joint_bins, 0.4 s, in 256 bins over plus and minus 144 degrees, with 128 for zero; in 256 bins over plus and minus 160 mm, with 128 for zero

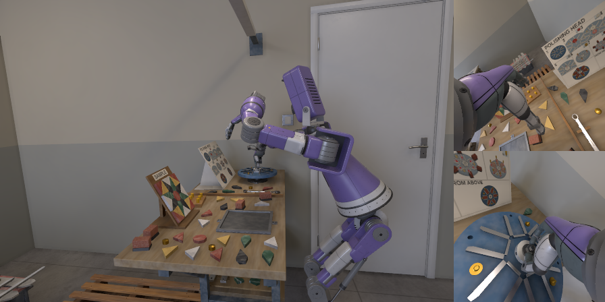R joints 103 83 -77 121 52 -102 109, 426 -442 87, -1 0 -100, 27 -96 0, 12, tips 17 28 107, 18 65 108, 6 44 63, -10 42 57. L joints 134 4 -62 92 66 -115 77, 479 -79 342, 0 0 -100, -100 0 0, 96, tips 15 12 123, 21 -106 124, 4 -106 125, -13 -107 122. Torso joints 393. Base. Camera 228 1347 480, 22 -96 -15, -98 -21 -5

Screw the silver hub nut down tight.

129 140 125 129 134 161 87 39 128 129 127 128 128 128 128 128 135 128 127 135 128 128 128 128 128 128 128 255 128 128 128 128 128 128 128 128 128 128 128 128 128 128 128 128
